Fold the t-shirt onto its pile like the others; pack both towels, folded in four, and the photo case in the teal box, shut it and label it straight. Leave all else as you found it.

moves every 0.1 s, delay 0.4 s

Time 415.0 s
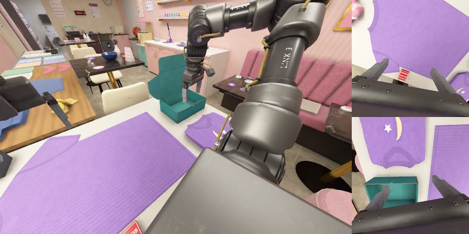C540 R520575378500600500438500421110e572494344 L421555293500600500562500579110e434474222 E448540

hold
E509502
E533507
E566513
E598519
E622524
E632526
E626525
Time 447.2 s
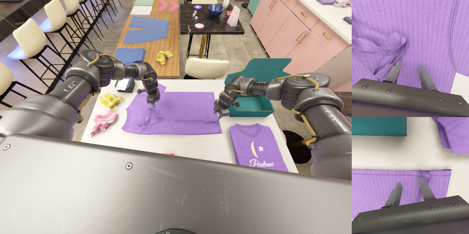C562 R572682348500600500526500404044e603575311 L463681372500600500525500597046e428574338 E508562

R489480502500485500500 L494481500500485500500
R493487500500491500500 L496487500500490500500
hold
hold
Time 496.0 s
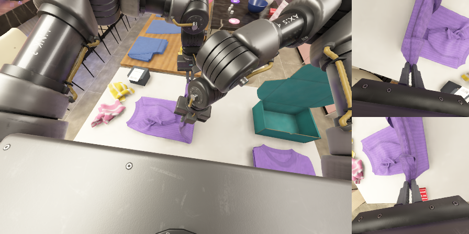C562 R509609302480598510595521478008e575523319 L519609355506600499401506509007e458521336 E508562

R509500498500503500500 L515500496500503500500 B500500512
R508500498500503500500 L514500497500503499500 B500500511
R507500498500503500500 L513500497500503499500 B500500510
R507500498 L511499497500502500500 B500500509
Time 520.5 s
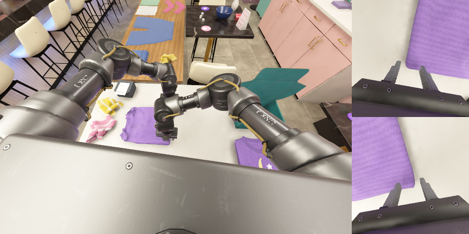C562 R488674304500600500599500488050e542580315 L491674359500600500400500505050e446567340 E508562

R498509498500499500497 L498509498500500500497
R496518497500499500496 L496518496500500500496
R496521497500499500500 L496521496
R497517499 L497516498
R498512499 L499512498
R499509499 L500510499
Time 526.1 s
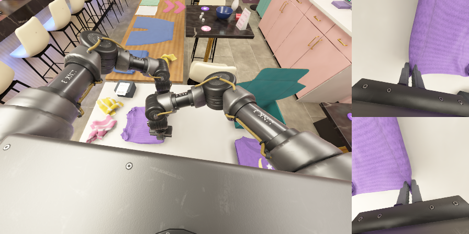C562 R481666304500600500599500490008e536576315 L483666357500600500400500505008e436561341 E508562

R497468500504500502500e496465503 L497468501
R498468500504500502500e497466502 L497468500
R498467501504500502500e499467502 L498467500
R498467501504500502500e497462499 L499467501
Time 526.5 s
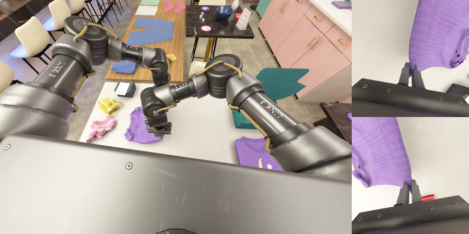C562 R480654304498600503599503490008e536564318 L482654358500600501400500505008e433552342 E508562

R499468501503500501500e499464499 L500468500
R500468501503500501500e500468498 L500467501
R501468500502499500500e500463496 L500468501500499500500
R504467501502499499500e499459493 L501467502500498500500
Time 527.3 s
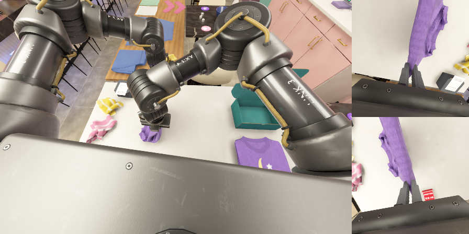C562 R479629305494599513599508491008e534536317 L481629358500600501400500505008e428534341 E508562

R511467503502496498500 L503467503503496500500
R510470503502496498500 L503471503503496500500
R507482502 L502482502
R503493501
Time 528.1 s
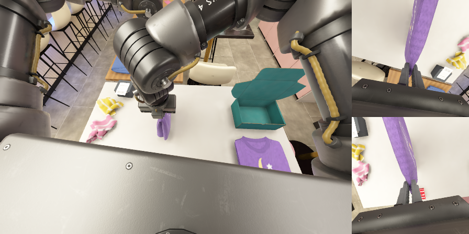C562 R485603307496598519600504499008e540509312 L483603361500600506400501496008e428515336 E508562

hold
R501500499
hold
hold
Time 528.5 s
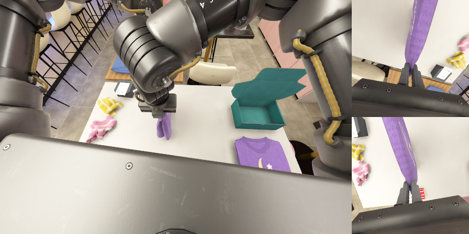C562 R485603307497598518600504499008e540509311 L483603361500600506400500496008e428515336 E508562

hold
hold
hold
hold
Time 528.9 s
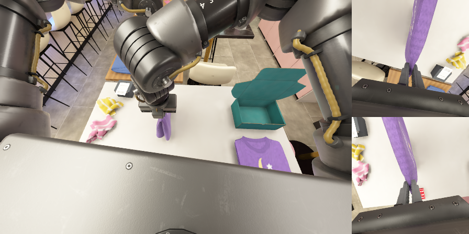C562 R485603307497598518600504499008e540509311 L483603361500600506400500497008e428515336 E508562

R505491501501498499500 L501491501501498500500e501487495
R509483502502496499500 L501483502502496499500e503479492
R512480503502495499500e512477491 L501479501503494499500
R513484503502495498500e509475488 L501483500503494500500
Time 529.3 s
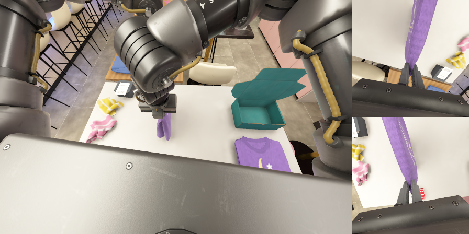C562 R485603307497598518600504499008e540509311 L483603361500600506400500497008e428515336 E508562

R513487505502494498500e510479490 L501486500502494500500
R512488507502493498500 L500488501502493499500
R513489508502493498500 L500490501502492499500
R514489508502492497500 L500490501502492499500
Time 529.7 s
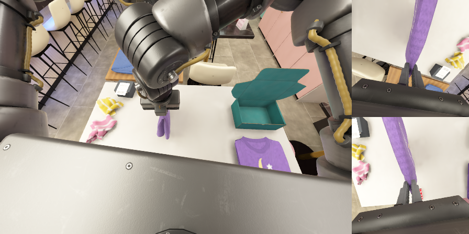C562 R488598307497598520600503503008e543504310 L483598361501600508400502492008e429510333 E508562

R515489508502491497500 L500489499502491499500
R516489508502491497500 L500489498502490499500e499489494
R516490509502490497500 L500490498502489499500e501485492
R516490511502490497500 L500490499502489498500e501487493
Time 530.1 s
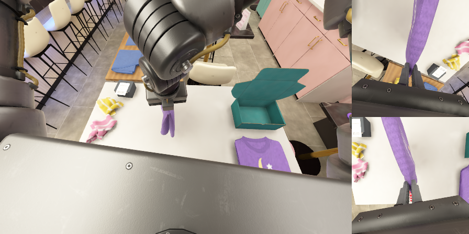C562 R493593310498597523599499512008e548498307 L483593362501599511402503482008e428507332 E508562

R517491512501489496500 L500491499502488498500
R518491513501488496500 L499492499502487498500
R519492513502487496500 L499492499502486498500
R519492513502487496500 L500492498502486497500
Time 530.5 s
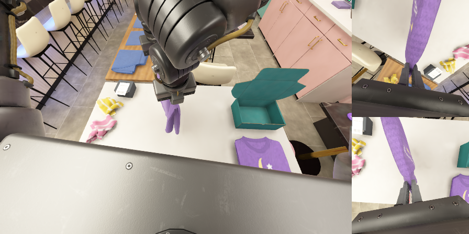C562 R500589313499597525597495525008e554494306 L483589361501599514405505469008e428503330 E508562

R520493514502487495500 L500493497502485497500
R520494515501486495500 L499494497502485497500
R520494515501485495500 L498494497502484497500e499491494
R521494516501485495500 L498495497502483497500e500487492
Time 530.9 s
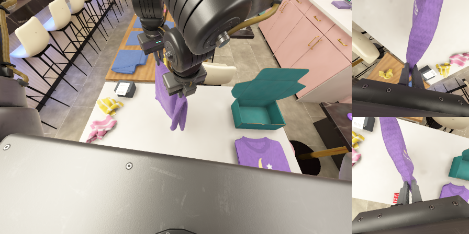C562 R507586318500596526591489540008e562492305 L483586361501599517412509453008e427500329 E508562

R522495516501484495500 L499495496502483497500e499489493
R523496516501484495500 L499495496502483496500
R523497517501483495500 L498496496502482496500
R523498519502483494500 L497498496502481495500
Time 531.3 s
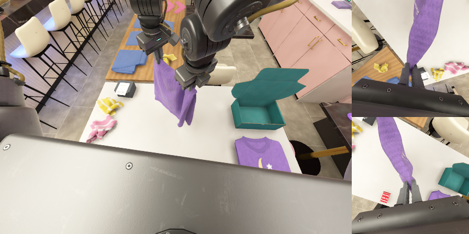C562 R515583324501596528580483557008e570491304 L483583360501598520424514436008e426499328 E508562

R523498519501482494500 L498499496502481495500
R522498518501483494500 L498499496502482495500
R515499511501488496500 L499499497501488497500
R507500504 L499499498
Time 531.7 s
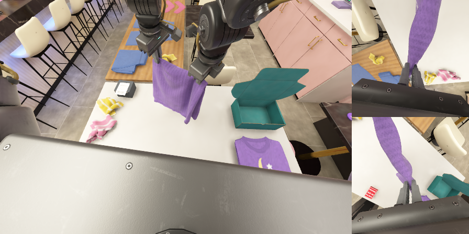C562 R524581331501596529565477573008e579491303 L482581359501597523443519420008e425496326 E508562

hold
hold
hold
hold
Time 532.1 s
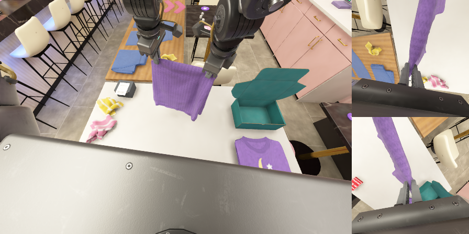C562 R532581338501595531545472585008e586493302 L481581357502597526464524410008e423497326 E508562

hold
R501499500
Re499497498
hold
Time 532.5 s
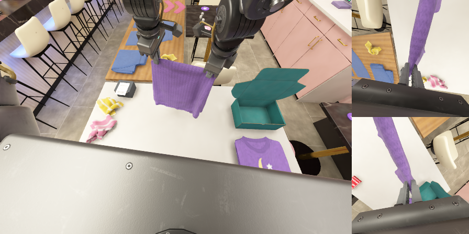C562 R532581338501595531545471585008e587493302 L481581357501597525464524410008e423497326 E508562

hold
hold
hold
hold
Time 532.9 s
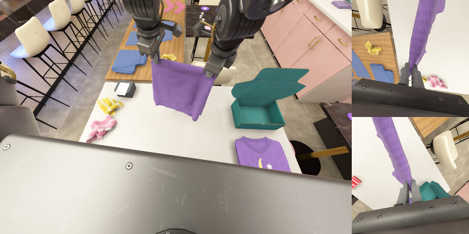C562 R532581338501595531545471585008e586492302 L481581357501597525464524410008e423497326 E508562

hold
hold
hold
hold
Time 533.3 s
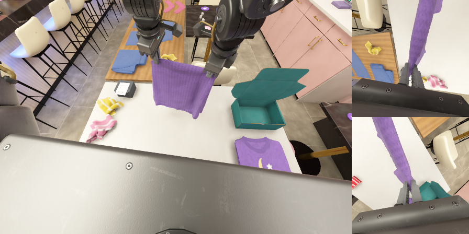C562 R532581338501595531545471585008e586492302 L481581357501597525464524410008e423497326 E508562

hold
hold
hold
hold
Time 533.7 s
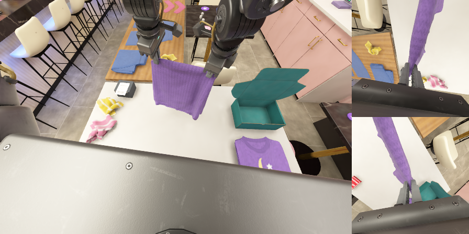C562 R532581338501595531545471585008e586492302 L481581357501597525464524410008e423497326 E508562

hold
hold
hold
hold
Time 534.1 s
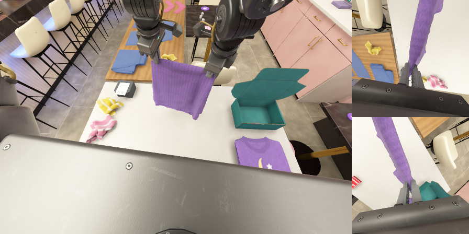C562 R532581338501595531545471585008e586492302 L481581357501597525464524410008e423497326 E508562

hold
hold
hold
hold
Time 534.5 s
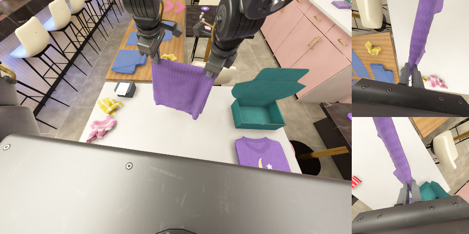C562 R532581338501595531545471585008e586492302 L481581357501597525464524410008e423497326 E508562

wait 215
B497500500
B487500500
B471500500
B457500500
B448500500
B444500500
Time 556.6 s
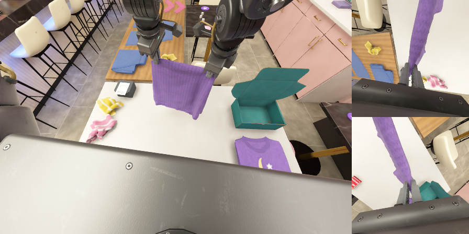C563 R532581338501595531545472585008e586492302 L481581357501597525464524410008e423497326 E508562

B445500500
B451500500
B463500500
B479500500
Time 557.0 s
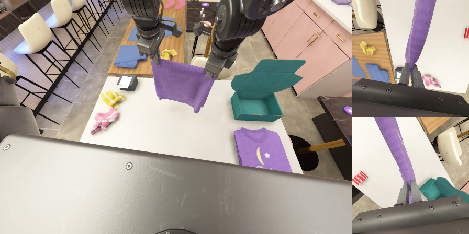C563 R532581337501595531545472585008e586492303 L481581356501597525464524410008e423496327 E508562

R501502506499500500500 L501503506 B493500499
R500501504 B500500492
B501500482
R501500500 B500500470
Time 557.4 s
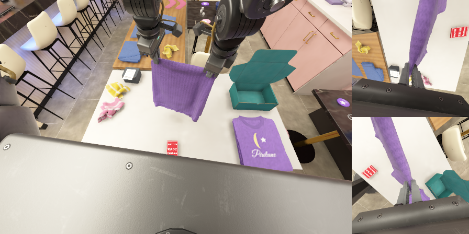C562 R532581338501595532545471585008e586492305 L481580357502597526464525410008e423497329 E508562

R503499497 L502498498 B500500459
L503498497 B500500450
B500500442
B500500435
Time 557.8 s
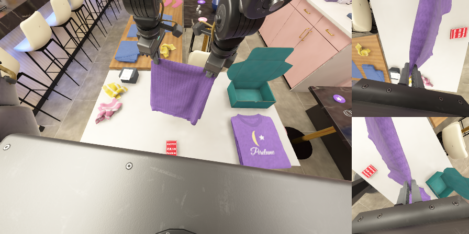C563 R532581338502595531545472585008e586492302 L482581357502597525464524410008e423497324 E508562

R501500500 L500500501 B500500429
B500500425
L501499499 B500500422
B500500421
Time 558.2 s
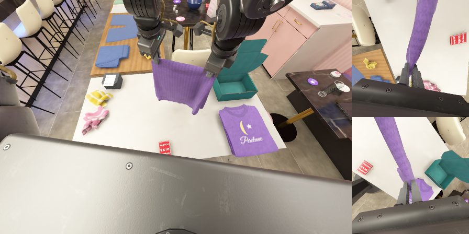C562 R532581338501595531545472585008e584492304 L482581357501597525464524410008e421497324 E508562

R501499499500501500500 B500500422
B500500423
B500500427
B500500431
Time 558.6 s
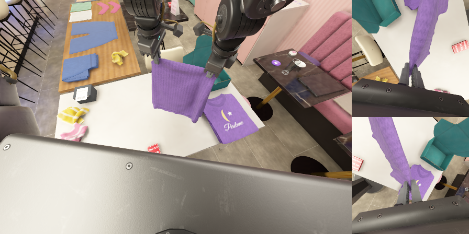C562 R533581338501595531545472585008e584492304 L482581357501597525464524410008e420497324 E508562

B500500437
B500500445
R499500500 B500500455
R498500500 B500500464
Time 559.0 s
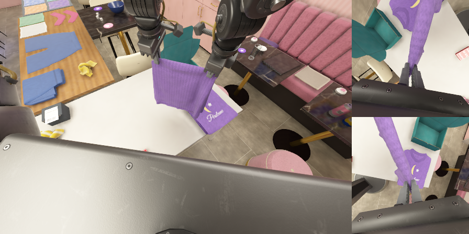C562 R533581338502595531545472585008e584492304 L482581357501597525465524410008e421497324 E508562

L497500499 B500500474
R498499500 B500500485
R498499500
L498499500
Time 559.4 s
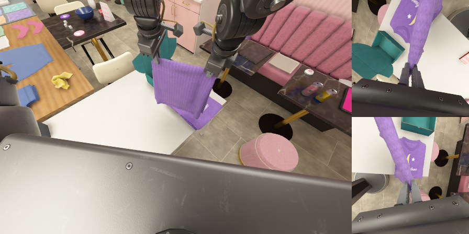C562 R533581338501595531545472585007e585492303 L482581357501597525464524410007e422497325 E508562

hold
hold
hold
hold
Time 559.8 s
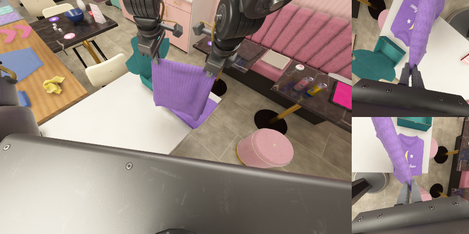C562 R532581338502595531545472585007e586492302 L481581357501597525465524410007e423497326 E508562

hold
hold
hold
hold
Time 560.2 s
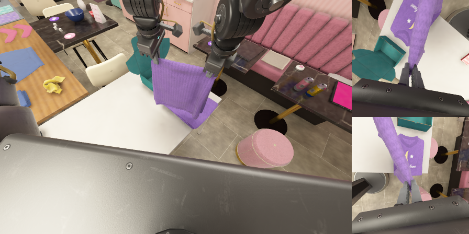C562 R532581338502595531545472585007e586492302 L481581357501597525465524410007e423497326 E508562

hold
hold
hold
hold
hold
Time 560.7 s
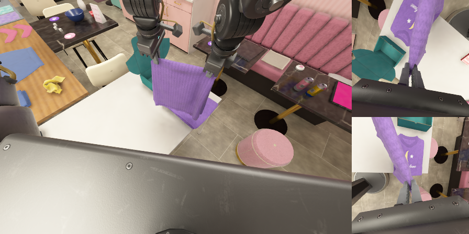C562 R532581338502595531545472585007e586492302 L481581357501597525465524410007e423497326 E508562

hold
R498500517503495499500 L496500507501495500500e501496497
R496500534505490498500 L492500514502490500500e503493496
R495500544506488497500 L490500518502487499500e503495497
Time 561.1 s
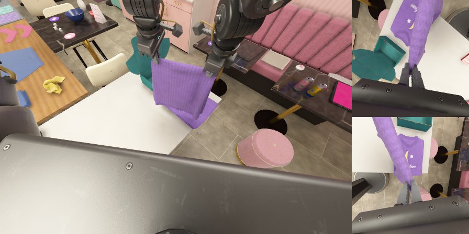C562 R532581338502595531545472585007e586492302 L481581357501597525465524410007e423497326 E508562

R494499545507488497500 L490500519502487499500
R494500543508488497500 L489500518502487499500
R493500542508488497500 L490500517502487499500
R494500541508489497500 L491500516502487499500
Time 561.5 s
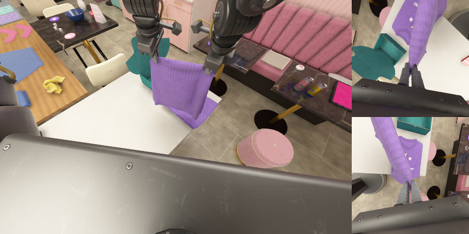C562 R532581344501594534539468586007e585493303 L480581360500596527471525408007e424495325 E508562

R494500539507489497500 L492500515503488499500
R493500538507489497500 L492500515503488499500
R492500538508489497500 L493501515502488499500
R492500536508489497500 L493501514502488499500
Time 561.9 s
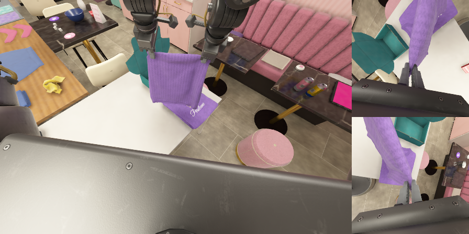C562 R529581361499591542523459588007e582497306 L476581367496596528488528405007e424496325 E508562

R492500535508489497500 L494500513502488499500
R492501533507490497500 L494500512502489499500
R491501532507490498500 L495501511502489499500
R490500531507490498500 L495501511503489499500
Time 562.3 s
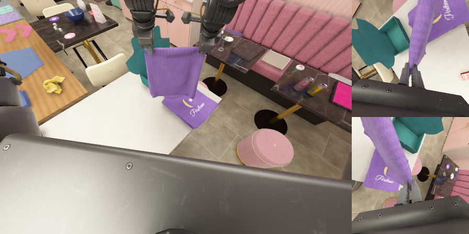C562 R526581377495587550508451587007e578502310 L473581373493595530505531405007e425498327 E508562

R490500530508491498500 L496501511503489499500
R490501529508491497500 L497501510502489499500
R490502527507491497500 L497501509502489498500e507500501
R489501526507491498500 L498502508502490498500e508497499
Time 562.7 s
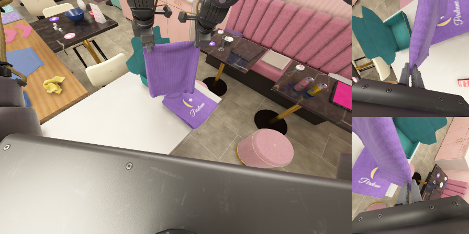C562 R523582390491582556494443582007e574506313 L470582378489594531520533408007e427500328 E508562

R489501525507492498500 L498502508502490499500e510496498
R490502525507492498500 L498502508502490499500e510499500
R490502524507492498500 L498502508502490499500
R490503524508492498500 L498503508501490499500
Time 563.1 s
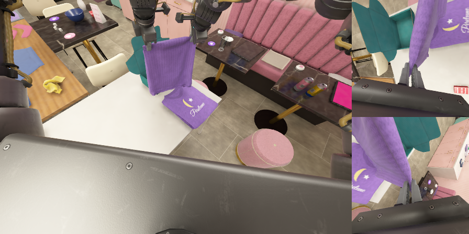C562 R519583402487577563482436575007e570511316 L469583382486594532535535413007e429501329 E508562

R489503523508493498500 L498503508501491499500
R489504522508493498500 L498503507502491499500
R489503521507493498500 L498503506502491499500
R489504520507493498500 L499503505502491499500
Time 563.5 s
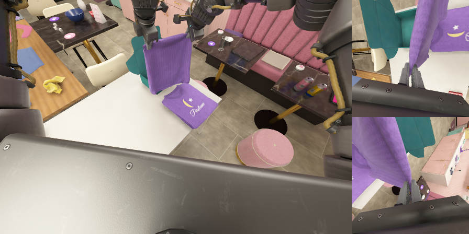C562 R515584413481572567472430566007e565517318 L468584386483593533547536420007e433500329 E508562

R489503519508494498500 L500504505501491499500
R489504518508494498500 L501504505501491499500
R489504516507494498500 L501504504501492499500
R493502510505497499500 L501502502501495499500
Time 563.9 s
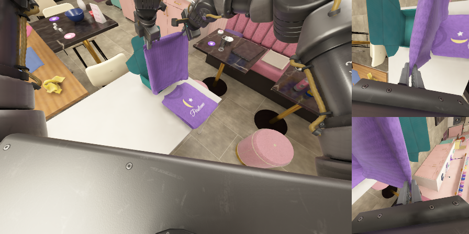C562 R511585422476565572463425556007e560524320 L468585389481593532557537427007e435503330 E508562

hold
R499499499501500500500
hold
hold
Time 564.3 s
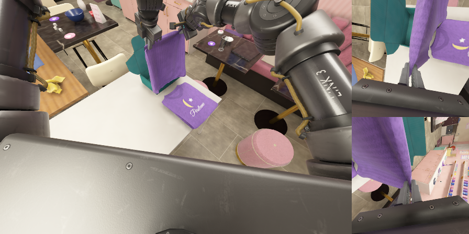C562 R506587429472559576457422545007e554532321 L468587391478593531566537435007e438505332 E508562

hold
hold
R501500501
hold
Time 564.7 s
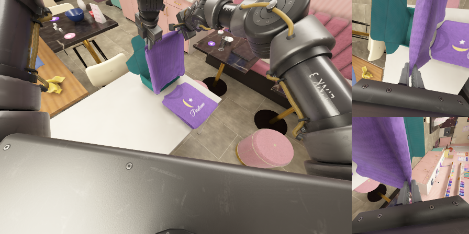C562 R505587430471557577456421543007e553534322 L468587391478593531567537436007e439506332 E508562

hold
hold
hold
hold
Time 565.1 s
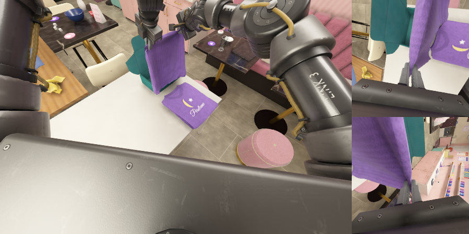C562 R505587430471557577456421543007e553534321 L468587391478593531567537436007e439506332 E508562

hold
hold
hold
hold
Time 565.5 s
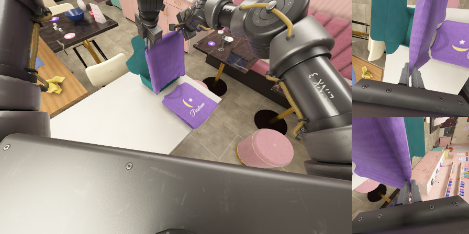C562 R505587430471557577456421543007e553534322 L468587391478593531567537436007e439506332 E508562

hold
hold
hold
hold
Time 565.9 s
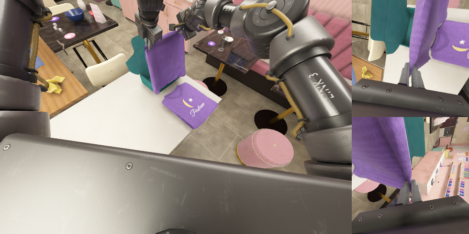C562 R505587430471557577456421543007e553534322 L468587391478593531567537436007e439506332 E508562

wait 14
R500507500 L500507500
R501515500 L500515499
R501520499 L500519499
R501518500 L501517500
R501516499 L501516499
R502514498 L502515497
R505513494 L505512494e504504502
